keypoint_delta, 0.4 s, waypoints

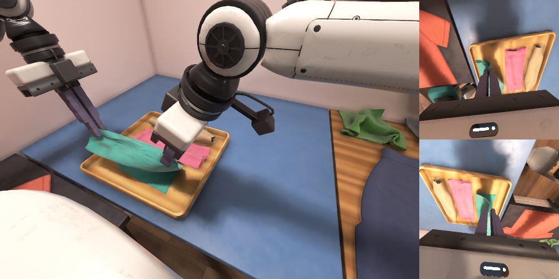R -83 268 242, -42 88 20, -42 0 -91, 9. L -274 269 332, 22 97 -11, 42 0 91, 4. Base. Head 32 42. Camera 397, 0 67 74, 100 0 0

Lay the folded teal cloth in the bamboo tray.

R480532477499500497502500505 L496530502497500496501500504 B500500500 E501500
